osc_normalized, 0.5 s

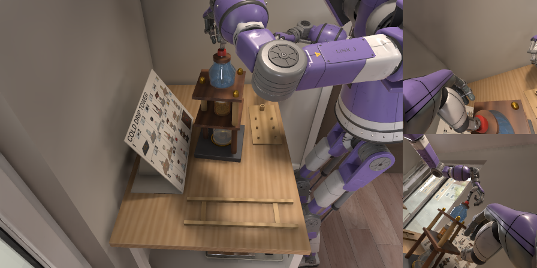R 236 -284 270, 57 53 -62, 46 43 78, 25, tips 15 27 125, 24 67 126, 7 66 125, -10 40 66. L 444 -81 435, 0 1 -100, -38 92 1, 34, tips 15 -22 125, 24 -71 126, 7 -71 126, -10 -40 66. Base. Camera 425 774 827, 8 -73 -68, -100 -6 -5

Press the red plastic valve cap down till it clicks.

[0.000, 0.000, 0.000, 0.000, 0.000, 0.000, 0.49, 0.000, 0.000, 0.000, 0.000, 0.000, 0.000, 0.000, 0.000, 0.000, 0.000, 0.000, 0.000, -0.051, 0.130, -0.058, 0.000, 0.000, 0.000, 0.31, -0.001, -0.007, 0.000, 0.000, 0.000, 0.000, 0.000, 0.000, 0.000, 0.000, 0.000, 0.000, 0.000, 0.000, 0.000]
